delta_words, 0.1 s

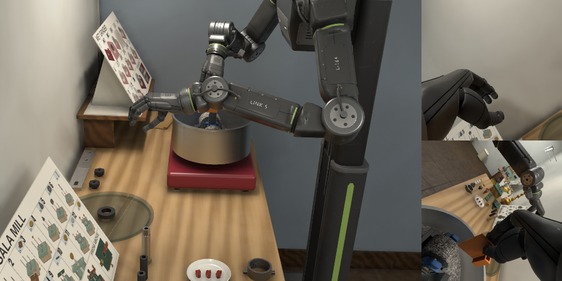R 23 513 1492, -24 96 -10, 5 -10 -99, 0, tips 12 32 104, 19 43 106, 5 45 105, -9 35 47, -18 35 43. L -148 492 1197, -57 82 -2, 82 57 2, 22, tips 12 -22 104, 18 -57 106, 3 -57 106, -11 -58 102, -23 -59 92. Base. Camera 795, 2 40 91, 100 -5 0

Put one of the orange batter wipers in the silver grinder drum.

R right 42 down 1 near 24 cw 1 tipright 2t502517493i498491496m500493496r500500500l500500500 Li500500500m500500500l499500500 B500500500
